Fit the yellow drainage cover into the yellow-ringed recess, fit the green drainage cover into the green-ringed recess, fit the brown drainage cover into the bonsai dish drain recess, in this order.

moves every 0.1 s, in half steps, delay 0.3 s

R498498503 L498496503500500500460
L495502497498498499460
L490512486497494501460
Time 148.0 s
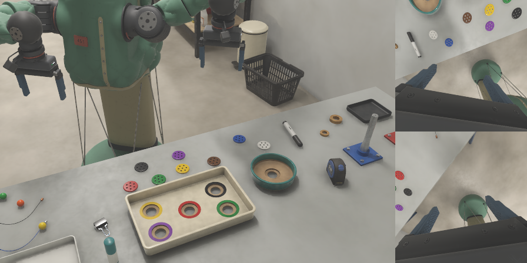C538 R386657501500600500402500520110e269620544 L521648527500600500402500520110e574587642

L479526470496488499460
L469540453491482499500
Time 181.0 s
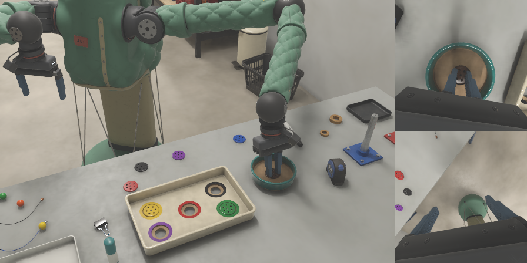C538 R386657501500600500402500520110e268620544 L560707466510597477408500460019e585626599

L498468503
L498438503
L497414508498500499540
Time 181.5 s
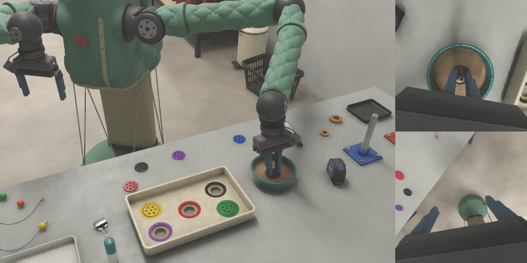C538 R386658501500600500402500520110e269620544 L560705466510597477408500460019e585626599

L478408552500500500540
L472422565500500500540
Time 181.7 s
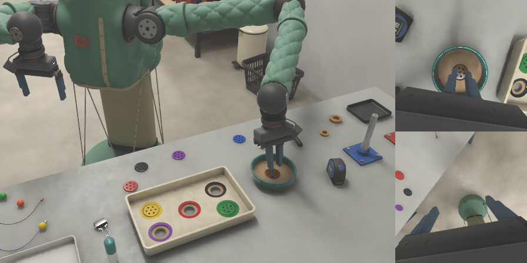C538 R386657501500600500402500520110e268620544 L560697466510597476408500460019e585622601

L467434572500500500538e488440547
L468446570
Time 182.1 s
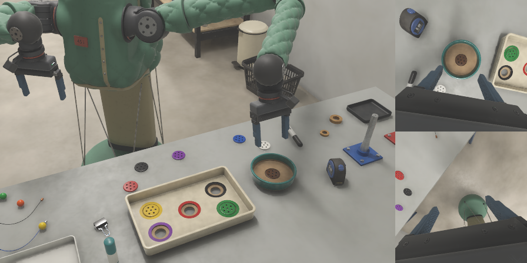C538 R386657501500600500402500520110e268620544 L556680475510596476408500460093e583610610

L493488517
L497494508
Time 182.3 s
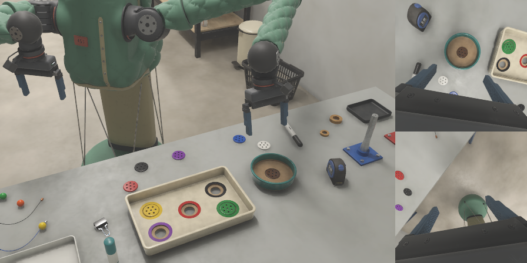C538 R386657501500600500402500520110e268620544 L553674482510596476408500460110e582603617

hold
hold
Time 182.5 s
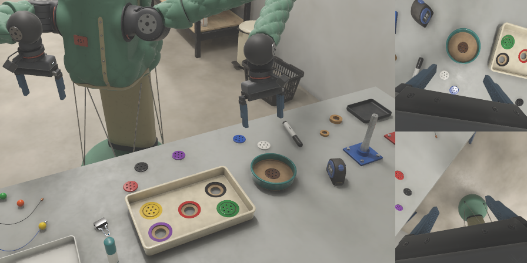C538 R386657501500600500402500520110e269620544 L551672486510596476408500460110e581600620

hold
L498496503
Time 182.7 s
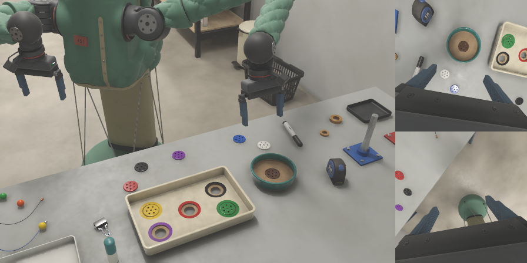C538 R386657501500600500402500520110e269620544 L551671487510597476408500460110e581600621

hold
hold
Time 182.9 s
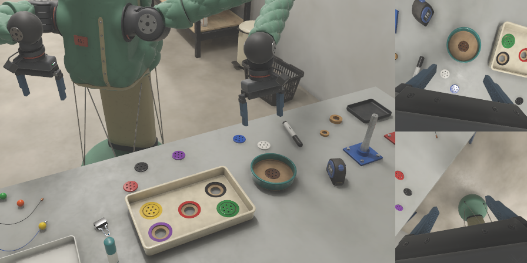C538 R386657501500600500402500520110e269620544 L551671487510597476408500460110e581600621

hold
hold
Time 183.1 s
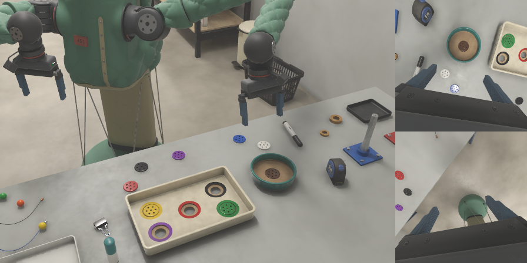C538 R386657501500600500402500520110e269620544 L551671487510597476408500460110e581600621

hold
hold
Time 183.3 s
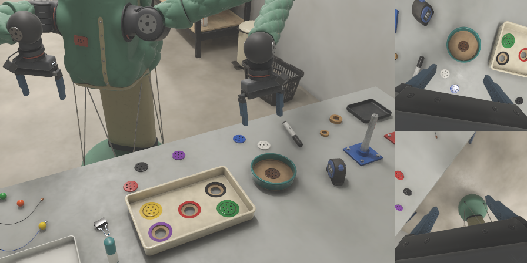C538 R386657501500600500402500520110e268620544 L551671487510597476408500460110e581600621

hold
hold
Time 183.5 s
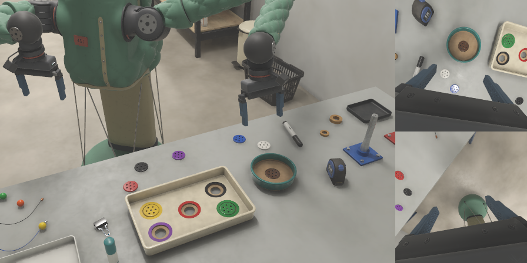C538 R386657501500600500402500520110e268620544 L551671487510597476408500460110e581600621

hold
hold
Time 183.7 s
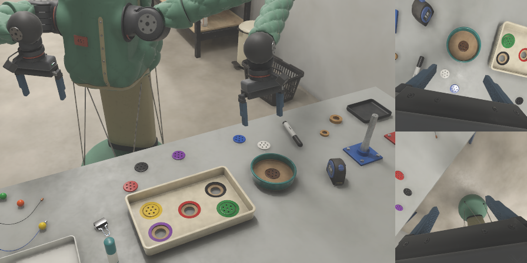C538 R386657501500600500402500520110e268620544 L551671487510597476408500460110e581600621

done
